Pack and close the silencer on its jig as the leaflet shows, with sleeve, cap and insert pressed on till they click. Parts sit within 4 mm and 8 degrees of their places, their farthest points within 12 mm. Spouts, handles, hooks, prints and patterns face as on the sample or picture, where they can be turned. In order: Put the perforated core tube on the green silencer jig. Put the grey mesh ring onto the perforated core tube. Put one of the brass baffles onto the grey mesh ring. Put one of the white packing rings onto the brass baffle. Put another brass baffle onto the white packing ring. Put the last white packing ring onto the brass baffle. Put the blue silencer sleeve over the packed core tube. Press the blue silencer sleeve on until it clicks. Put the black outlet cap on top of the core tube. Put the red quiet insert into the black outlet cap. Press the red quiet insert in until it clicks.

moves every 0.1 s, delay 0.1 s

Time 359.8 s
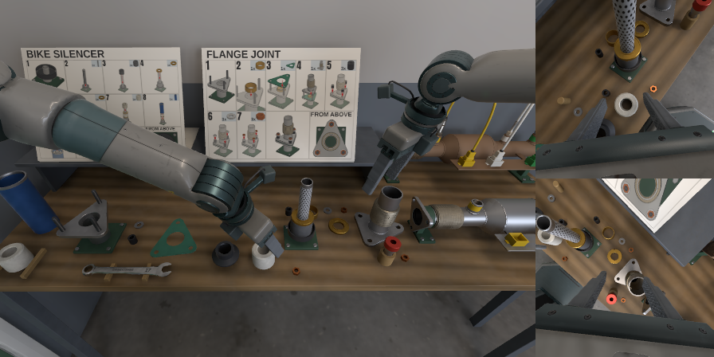C541 R571606368490598514581500558080e637523299 L502634346529592528570500429080e406536329 E500540

L499526498e503522505
L499527499e504523505
L500522499e503518504
L500516498e503513503
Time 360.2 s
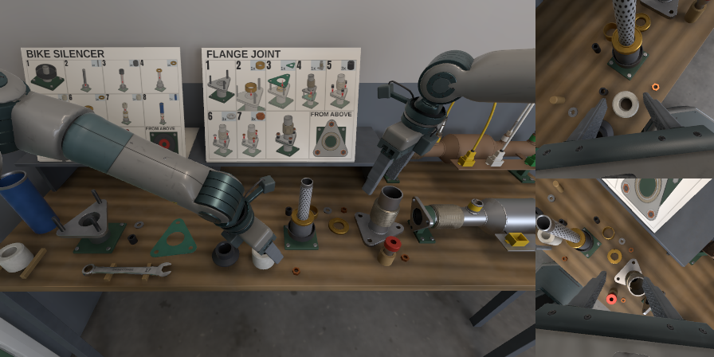C541 R571606367490598514581500558080e637523299 L502641346528592528570500429080e407542330 E500540

hold
L499503499
hold
L499500500500499499460
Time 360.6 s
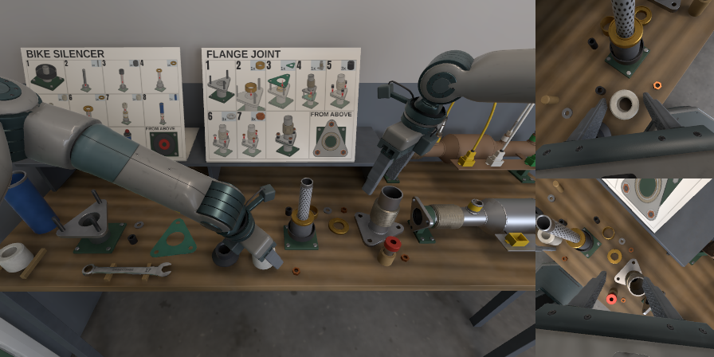C541 R571606367490598514581500558080e637523299 L502645346529592528570500429080e408545331 E500540

L499499499500499499460
L499499499500500500460
L499499499500500500490
L500499499501500500490
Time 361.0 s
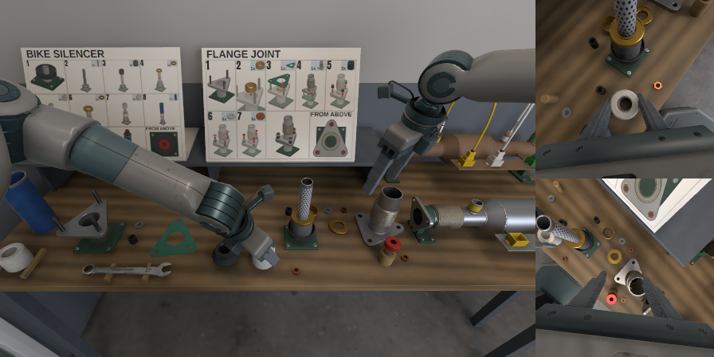C541 R571606367490598514581500558080e637523299 L502645346529591528571500429056e407545331 E500540

L500499499500500500490
hold
hold
hold
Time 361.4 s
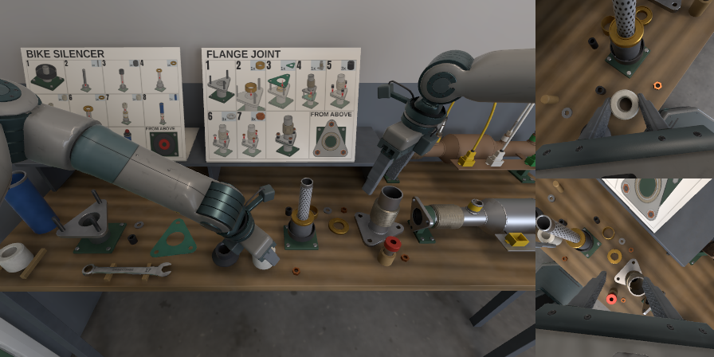C541 R571606367490598514581500558080e637523299 L502645346529592528570500429056e407545331 E500540

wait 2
L499487499
L499473499
L500455500e498466493
L502444500e498455490
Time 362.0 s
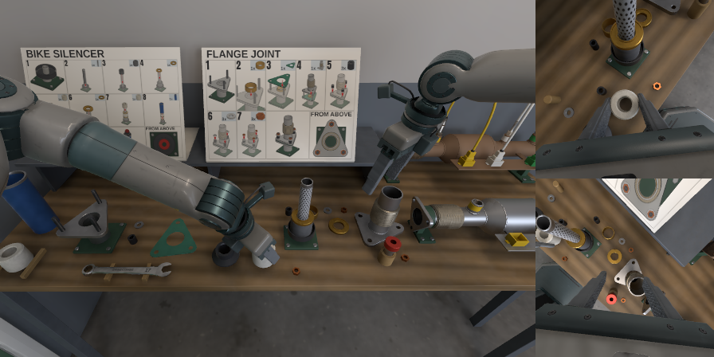C541 R571606367490598514581500558080e637523299 L502642346529592528571500429056e407543330 E500540

L504437502e499451488
L506435503e500451486
L508435505e502453485
L510435507
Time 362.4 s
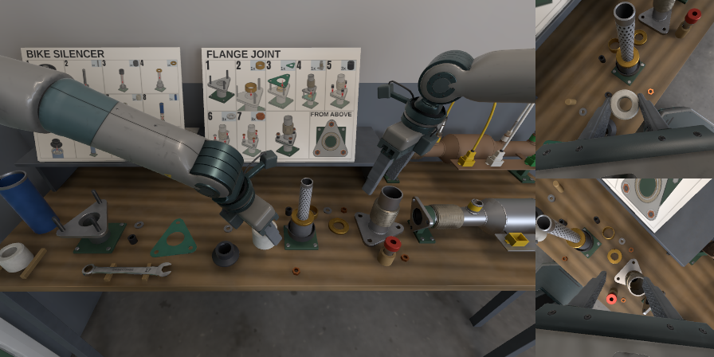C541 R571606367490598514581500558080e637523299 L504623347529591528571500429056e406527327 E500540

L514436509
L518438512
L524442516
L531448520e527478498
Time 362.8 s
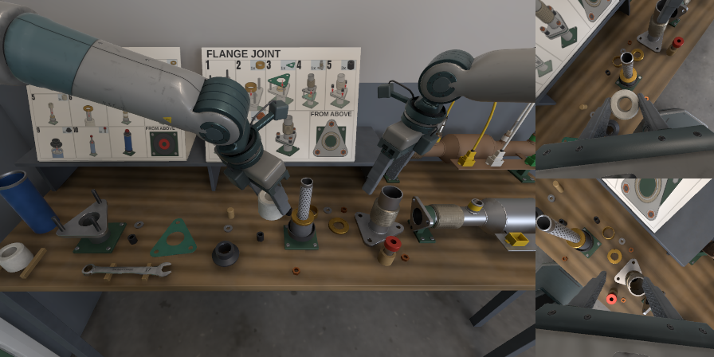C541 R571606368490598514581500558080e637523300 L508601350529592528571500429056e408513322 E500540

L537460525
L541473527
L537488525
L529497520
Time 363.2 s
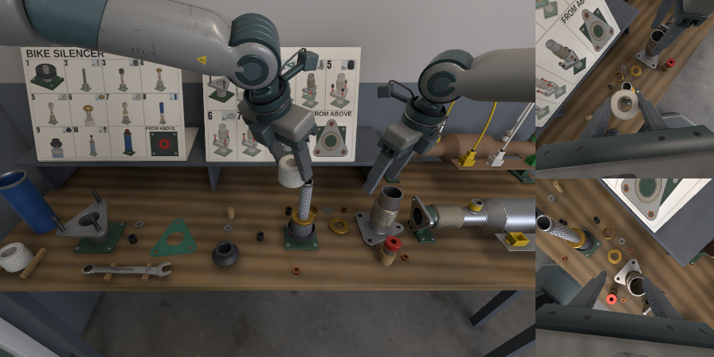C541 R571606368490598514581500558080e637523300 L520586358528592528570500429056e419507322 E500540

L516502511
hold
hold
hold
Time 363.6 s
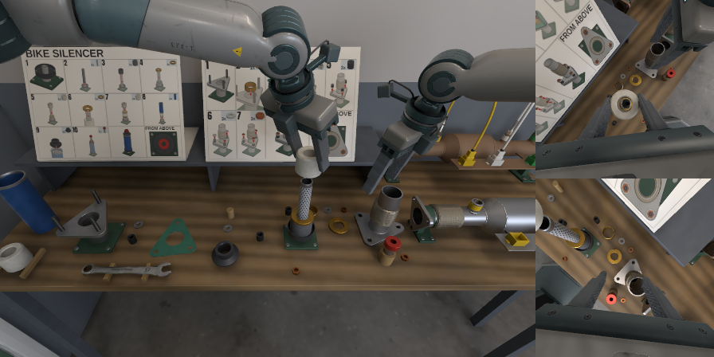C541 R570606367490598514581500558080e637523299 L527586363528592528570500429056e426509325 E500540

hold
hold
R499499499 L499509499
L499517499
L499522499
